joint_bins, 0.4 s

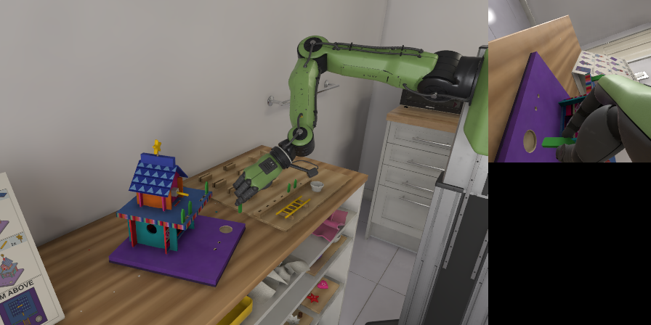R joints -42 100 113 -47 76, 462 -509 982, 17 -55 -82, 98 7 16, 2, tips 15 33 124, 16 57 126, 6 43 71, -10 40 63. Torso joints 757. Base. Camera 1118 -23 1439, -74 -54 -39, -60 80 3

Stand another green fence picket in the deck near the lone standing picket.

148 141 82 213 127 0 128 128 128 128 128 128 128 128 128 128 128 128 128 128 128 128
